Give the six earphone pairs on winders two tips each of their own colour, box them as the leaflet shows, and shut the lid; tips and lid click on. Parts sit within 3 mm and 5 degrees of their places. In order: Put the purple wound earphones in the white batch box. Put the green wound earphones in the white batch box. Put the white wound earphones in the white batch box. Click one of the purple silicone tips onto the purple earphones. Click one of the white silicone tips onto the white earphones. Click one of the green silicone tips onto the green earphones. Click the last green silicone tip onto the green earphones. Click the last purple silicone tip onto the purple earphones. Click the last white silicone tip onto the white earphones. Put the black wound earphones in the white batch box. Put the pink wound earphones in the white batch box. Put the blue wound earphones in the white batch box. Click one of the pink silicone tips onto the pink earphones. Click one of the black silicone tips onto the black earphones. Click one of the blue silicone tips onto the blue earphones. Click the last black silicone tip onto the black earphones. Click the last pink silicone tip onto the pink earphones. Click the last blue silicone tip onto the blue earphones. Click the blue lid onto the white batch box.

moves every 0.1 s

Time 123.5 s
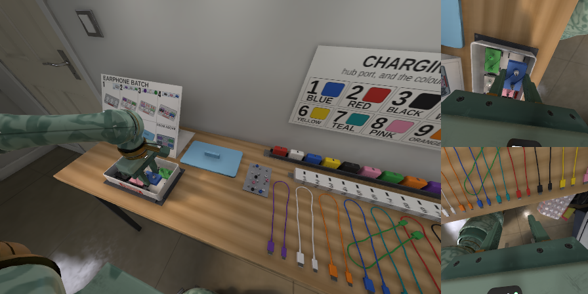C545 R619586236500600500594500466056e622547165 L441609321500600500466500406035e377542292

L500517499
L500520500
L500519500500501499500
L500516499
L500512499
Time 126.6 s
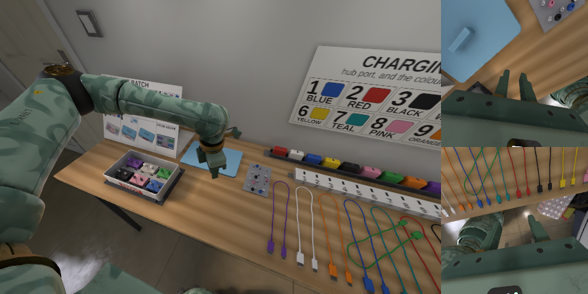C545 R619587236500600500594500466056e622547165 L496607325499600500536500407022e427534324

L551499504500481499500
L551499503500482499500
L551500503501482499500
L550501503501482499500
L550502504500482499500
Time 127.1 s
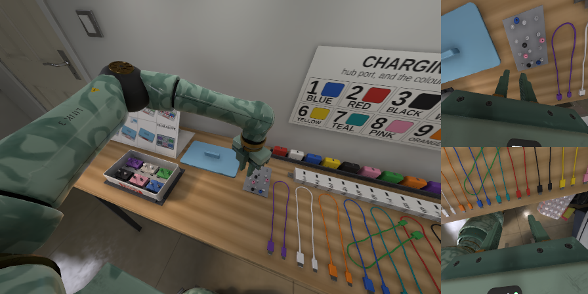C545 R619587236500600500594500466056e622547165 L524607327499600500567500425022e455533324

L548508504500482499500
L543517503501482499500
L532523502501484499500
L517522501501488499500
L505516501501493499500
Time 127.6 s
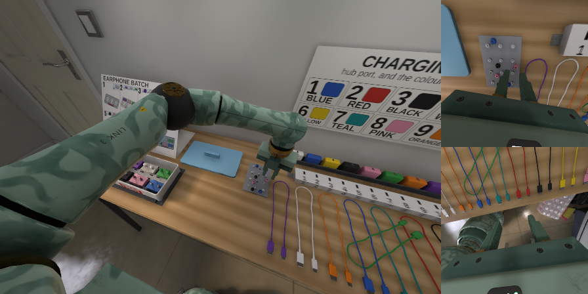C545 R619587236500600500594500466056e621547165 L544616329499600500586501449022e476540318

hold
L500501501
L500500500
hold
L500503500500501500496
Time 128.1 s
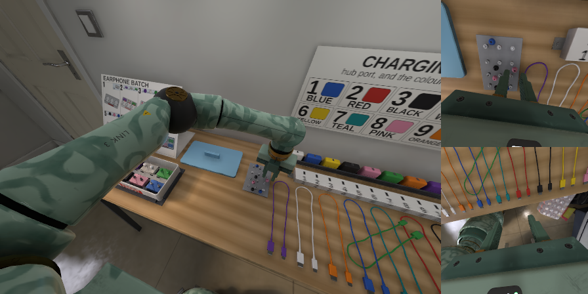C545 R619587236500600500594500466056e622547165 L544618329500600500587500451022e476542318

L500508500500502500500
L500511500500502500500
L500510500
L500508500
L499506499
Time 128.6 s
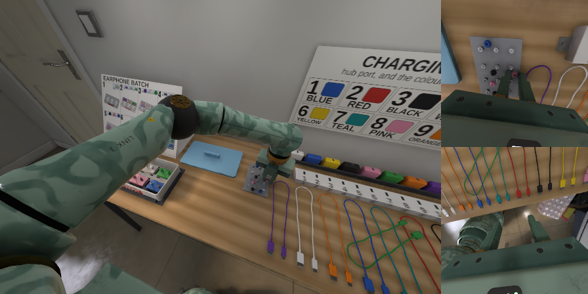C545 R619587236500600500594500466056e622547165 L544624329500600500586500449018e477545317

L499503499
L499501500
hold
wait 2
L500499500500501499489
hold
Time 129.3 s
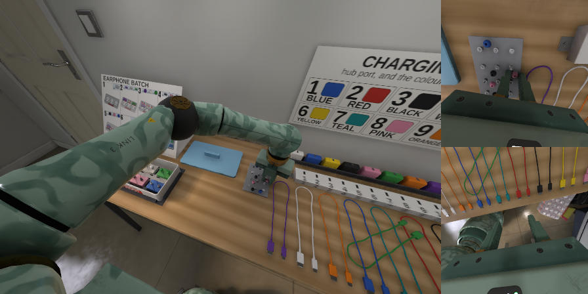C545 R619587236500600500594500466056e622547165 L544624329500600500586500449018e477546317

L500500500500500500500
hold
L500495499
L500486499
L495474500500500500497e493479504
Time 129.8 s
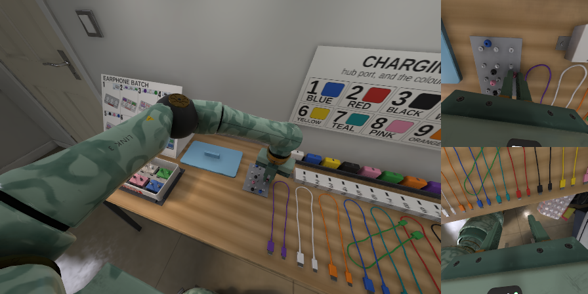C545 R619587236500600500594500466056e622547165 L544621329500600500586500449009e477544317

L486464500
L473465500
L459476500500499500500
L450488500
L447495500
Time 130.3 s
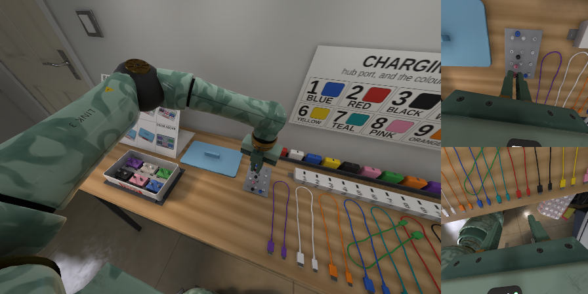C545 R619587236500600500594500466056e622547165 L527607329501600501586500449008e458531323

L447499500
L446500500
L446500499499499501500
L446500499
L445500500
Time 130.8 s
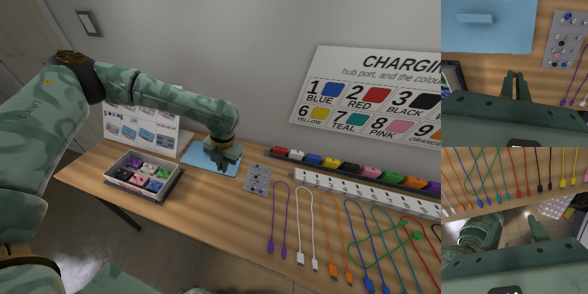C545 R619586236500600500594500466056e622547165 L498607329501600500587499450008e430528324

L446500500
L446501499
L446500499500499501500
L446500500
L445501499
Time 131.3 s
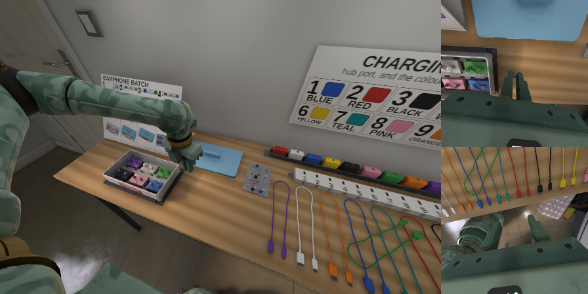C545 R619586236500600500594500466056e622547165 L469607329501600501587499451008e401531314

L446500499
L446500500
L446500500499499501500
L446500499
L447501500500499502500
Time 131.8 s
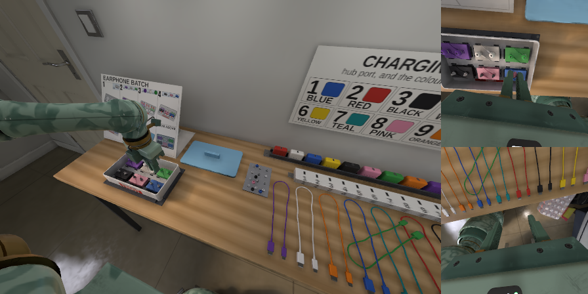C545 R619586236500600500594500466056e622547165 L440607329501600500587499451008e378538293

L448501500
L455501499
L467503499
L480503499
L492501499
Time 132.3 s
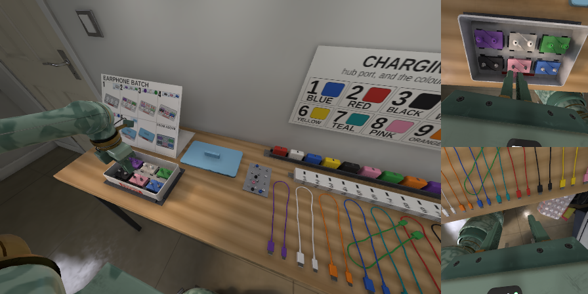C545 R619586236500600500594500466056e622547165 L419608329500600500587500452008e369544278

L498500500
L499500500
hold
L500504500
L501512500
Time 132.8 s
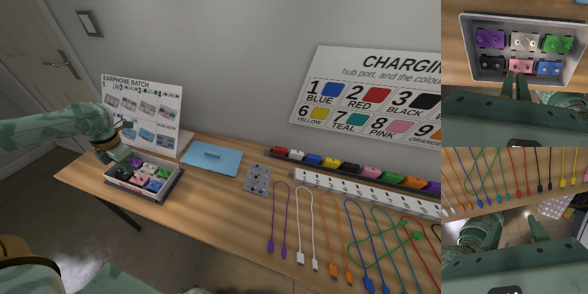C545 R619586236500600500594500466056e622547165 L419610329500600500588500452008e369544278

L500516500
L500514500
L500511500
L500507500
L500505500
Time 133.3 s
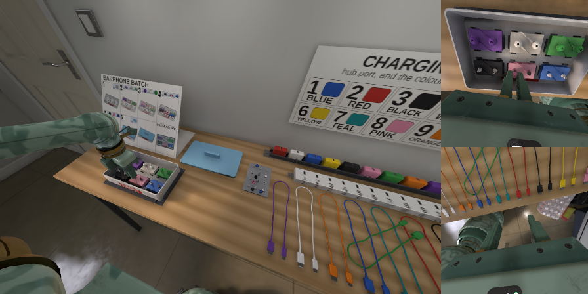C545 R619586236500600500594500466056e622547165 L419616329500600500588500452010e370544279

L500504499
L500503499
L500504499
L500505499
L500506499
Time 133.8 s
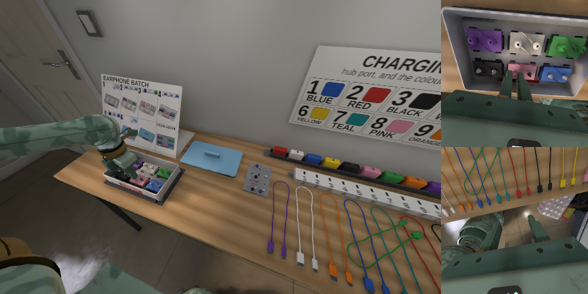C545 R619587236500600500594500466056e622547165 L419617329500600500588500452011e370544280

hold
hold
L500500500500500500500
hold
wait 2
L500500500500500500510
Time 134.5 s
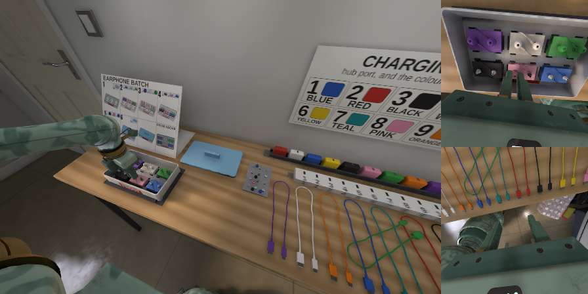C545 R619586236500600500594500466056e622547165 L419617329500600500588501452011e370544280

L500500500500500500507
hold
hold
hold
L500493499
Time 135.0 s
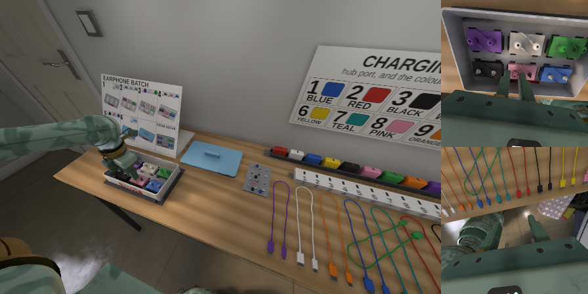C545 R619586236500600500594500466056e622547165 L419617329500600500588501452018e370544280

L501485499
L513478499499499499500
L528476501
L542483502500499500500
L551492502500498500504
